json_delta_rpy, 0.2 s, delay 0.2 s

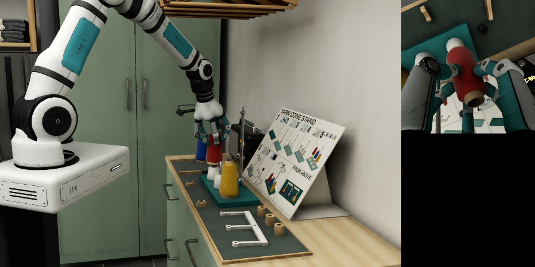R 315 539 168, 14 28 -95, 67 68 29, 41, tips 0 -29 146, 26 -8 146, 18 23 146, -17 23 146, -26 -9 146. Base. Camera 691 -740 463, -31 93 -20, 95 32 1

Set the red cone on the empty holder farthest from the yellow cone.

{"arm": {"position": {"x": 0.9, "y": -0.6, "z": -18.1}, "grip": 0.17}}
